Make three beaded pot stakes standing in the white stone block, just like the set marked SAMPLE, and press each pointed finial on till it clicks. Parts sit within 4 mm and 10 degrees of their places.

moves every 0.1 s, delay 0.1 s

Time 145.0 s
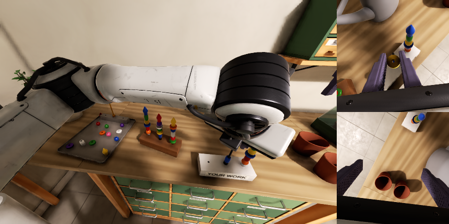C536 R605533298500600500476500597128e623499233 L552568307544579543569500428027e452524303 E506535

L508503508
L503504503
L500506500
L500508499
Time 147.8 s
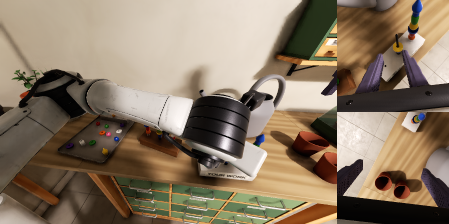C536 R605533298500600500476500597128e623499233 L542575304544578544571500430041e444528305 E506535

L453470524500491501500
L452472526500491501500
L450476526500491500500
L448479527500491500500
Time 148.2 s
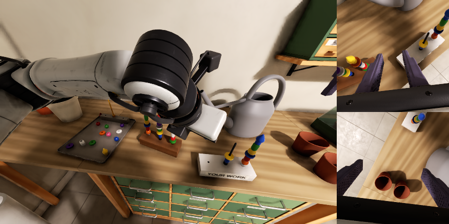C536 R605533298500600500476500597128e623499233 L522562313538579549579500439041e426522302 E506535

L447484527500491501500
L447489527500491501500
L447494528500491501500
L446497528500491500500e461508478
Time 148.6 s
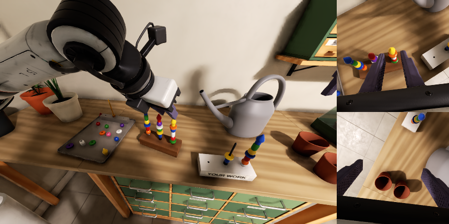C536 R605533298500600500476500597128e623499233 L498554325531579553587500450032e406524296 E506535

L445500527500491500500e463509476
L445502527500491501500e466510476
L446506528500491501500
L447510527500491500500
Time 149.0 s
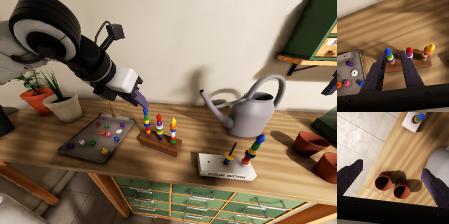C536 R605533298500600500476500597128e623499233 L474554337524579557592500462032e390528286 E506535

L448516526500490500500
L449520526500490500500
L451526524500491501500
L453530523501491501500
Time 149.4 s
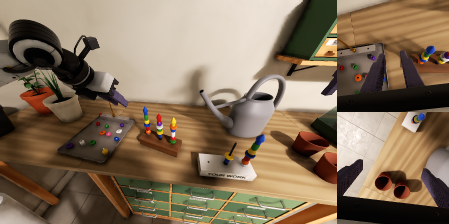C536 R605533298500600500476500597128e623499233 L451561349516579559597499475032e379535276 E506535

L457535522501491500500
L459538520500491500500
L461541519500491500500
L463542518501491500500
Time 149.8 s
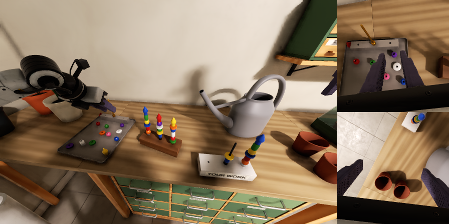C536 R605533298500600500476500597128e623499233 L431576358507579561599500489032e373541268 E506535

L468538515501492500500e496505493
L473532513500494500500
L481521510500496500500
L488515505500497500500
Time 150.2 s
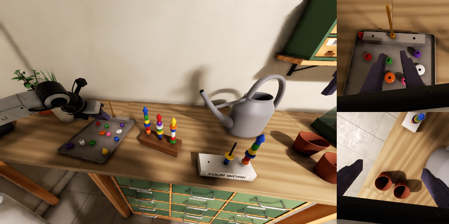C536 R605533298500600500476500597128e623499233 L417592365500579561600500500032e371544264 E506535

L494507502
hold
hold
hold
L501507505
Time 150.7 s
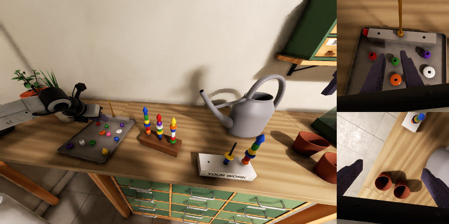C536 R605533298500600500476500597128e623499233 L413596367499579561600500503032e371545264 E506535

L502516508
L502523506
L500524503
L500519500
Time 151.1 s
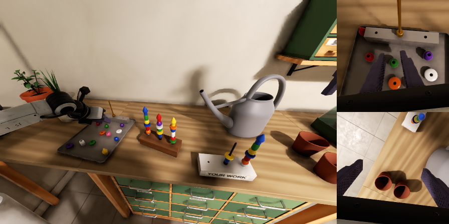C536 R605533298500600500476500597128e623499233 L414602369499579561600500503032e372547266 E506535

L500513499
L500507500
hold
hold
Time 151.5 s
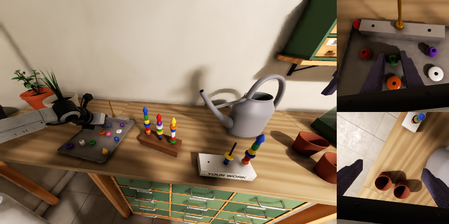C536 R605533298500600500476500597128e623499233 L414609369499579561600500503032e373548266 E506535

L500499500500500500468
hold
hold
L500500500
hold
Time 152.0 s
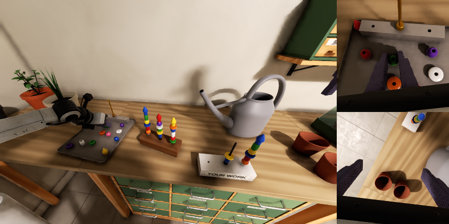C536 R605533298500600500476500597128e623499233 L414609369499579561600500503021e373548266 E506535

hold
L500499500
L500491500
L500481499
L500471497
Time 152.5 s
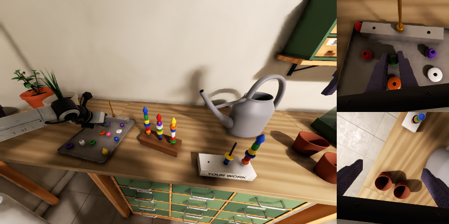C536 R605533298500600500476500597128e623499233 L414606369499579562600500503021e373548266 E506535

L501466495
L500470496
L500479497
L500490498
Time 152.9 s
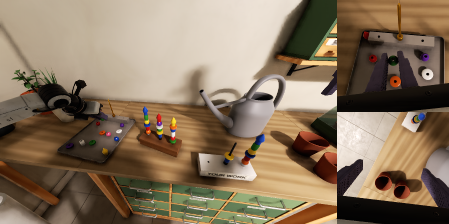C536 R605533298500600500476500597128e623499233 L414593368499579561600500503021e372545265 E506535

hold
L500500500
hold
L500499499
L500494493
L502488486500501500500
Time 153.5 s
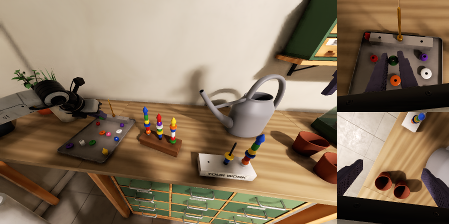C536 R605533298500600500476500597128e623499233 L414591367499579561600500503021e372544265 E506535

L506479477500503500500
L510471470500504501500
L521464467500506500500
L532462468499508500500
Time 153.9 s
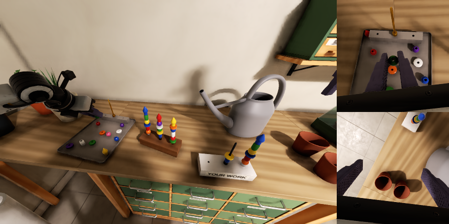C536 R605533298500600500476500597128e623499233 L418580356501578562600500498021e369542259 E506535

L541463474499510500500e505489510
L547465479499511500500e510486520
L551468481499511500500
L553471482499511500500
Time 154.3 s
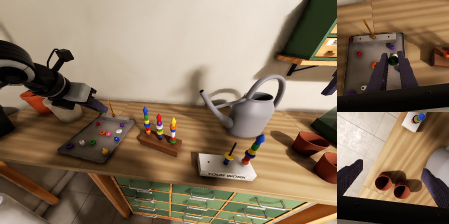C536 R605533298500600500476500597128e623499233 L436564345510579561599500483021e370538262 E506535

L555476481500511500500
L557481480500511499500
L558487479500510499500e527484530
L559492479500510500500e531482530
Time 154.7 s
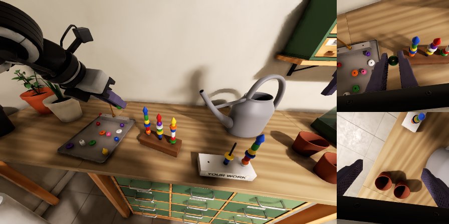C536 R605533298500600500476500597128e623499233 L461554336520579558595500467021e379532276 E506535

L559497479500510500500
L559500479500509499500
L559502479500509499500
L559503479500509499500
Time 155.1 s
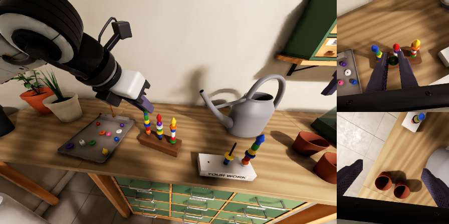C536 R605533298500600500476500597128e623499233 L487553327528579555589501455021e395525289 E506535

L559505478500509499500
L559508478500509500500e547491518
L558510479500509500500e548492514
L557512479500509499500
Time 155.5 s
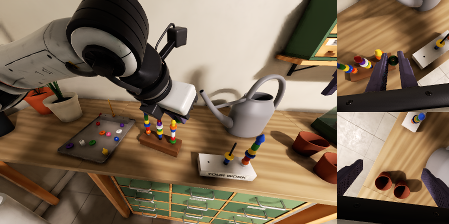C536 R605533298501600500476500597128e623499233 L513556317534579551582501443021e416521299 E506535

L557515479500510499500
L555517480500509499500
L549516482500508499500
L541515485500507499500
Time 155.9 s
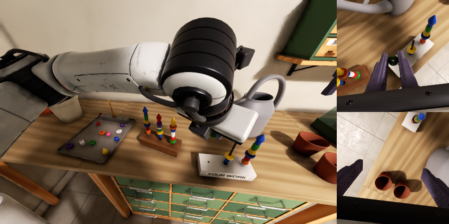C536 R605533298500600500476500597128e623499233 L538563308541579545574500433021e438520303 E506535

L530511489500505499500
L519507493500503499500
L509503497500502499500
hold
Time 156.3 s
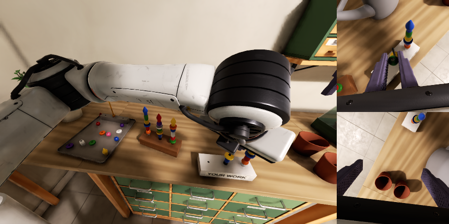C536 R605533298500600500476500597128e623499233 L549567303544579543570500428021e450523303 E506535

hold
hold
L506501507
L512501514
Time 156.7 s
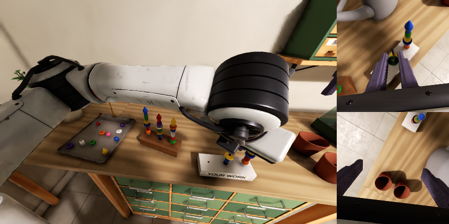C536 R605533298500600500476500597128e623499233 L550567304545579542569500428021e450523303 E506535

L515502515
L513502513
L507503508
L502505503
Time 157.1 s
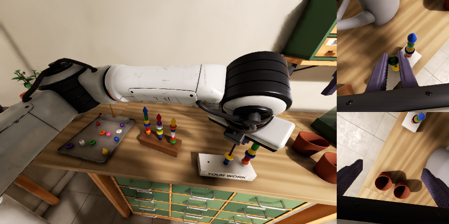C536 R605533298500600500476500597128e623499233 L556568310544579542569500428021e454524303 E506535

L500506500
L500507500
L500511500
L500515500
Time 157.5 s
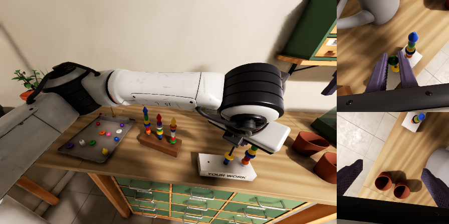C536 R605533298500600500476500597128e623499233 L556571310545579543569500428021e454526303 E506535

L500520500
L500524499
L500523499
L500520500
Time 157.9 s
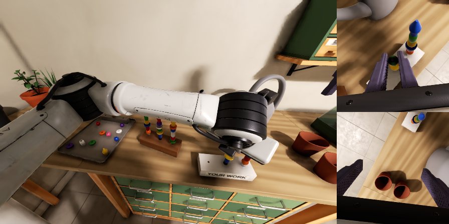C536 R605533298500600500476500597128e623499233 L556581310545579542569500428021e454530304 E506535

L500515500
L500509500500500500513
L500504500
hold
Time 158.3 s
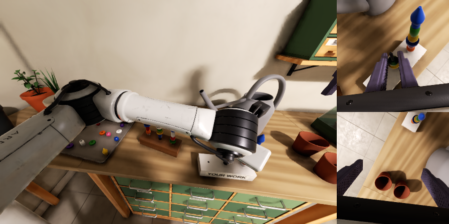C536 R605533298500600500476500597128e623499233 L556586310545579543569500428021e454534305 E506535

hold
hold
hold
L495495495e496493500
L490488490
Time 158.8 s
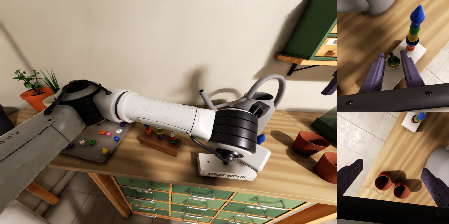C536 R605533298500600500476500597128e623499233 L556586310545579542569500428034e454534305 E506535

L484481486
L480477483
L472473487500498501500
L466469494500496501500
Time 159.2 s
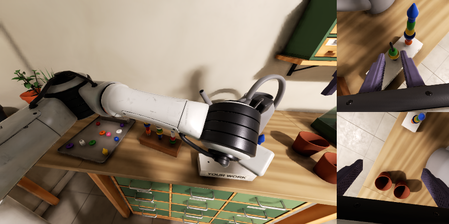C536 R605533298500600500476500597128e623499233 L549579304545579543569500428034e450529305 E506535

L459467505500495500500
L454468514500493500505
L450471518499492501500
L449473519499491501500
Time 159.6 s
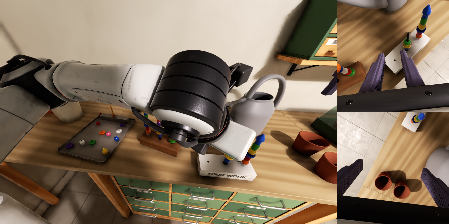C536 R605533298500600500476500597128e623499233 L532565305542578546575500433034e435522304 E506535

L447478520500491501500
L445484521500491501500e451499486
L443490522500491500500e450504482
L443495521500492500500e451509479
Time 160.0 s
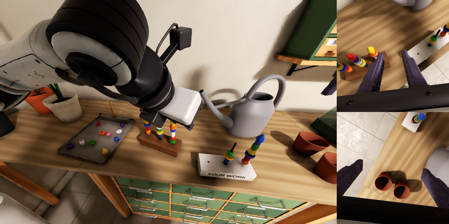C536 R605533298500600500476500597128e623499233 L509555314535579551582500443039e415520299 E506535

L443499521500492501500e453512477
L443500521500491501500e456513474
L443504521500491501500e459514471
L444509520499491501500
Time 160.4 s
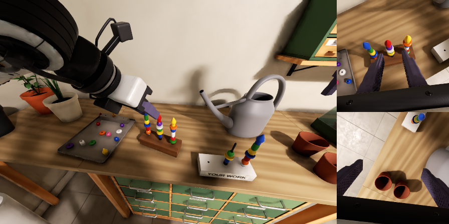C536 R605533298500600500476500597128e623499233 L483554323529578555589500454039e393525288 E506535

L445515520500490500500
L447521519500489500500
L449527518500489501500
L452532518500489501500
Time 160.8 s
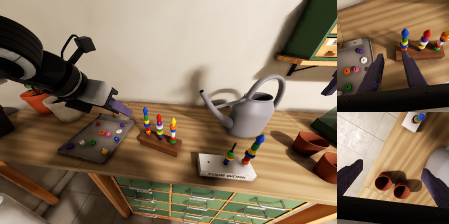C536 R605533298500600500476500597128e623499233 L459560332521579558595499468039e378534274 E506535

L458537520500490500500
L464540524500490500500
L472542529500491501500
L480542532501492501500
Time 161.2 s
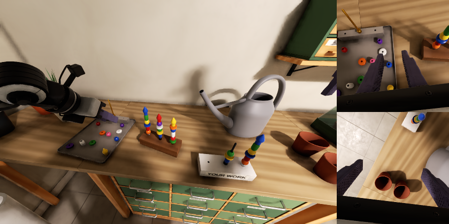C536 R605533298500600500476500597128e623499233 L440576341511579560598499483039e370541262 E506535

L489538532501494500500
L497532529e507505514
L501522522500498500500e507503513
L502512515
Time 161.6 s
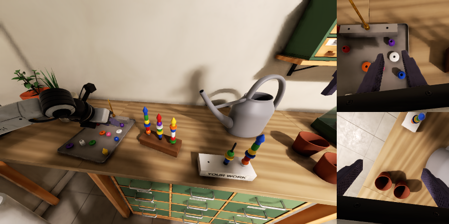C536 R606533298500600500476500597128e623499233 L434593354506579561600500491039e372544266 E506535

L502506507
hold
hold
hold
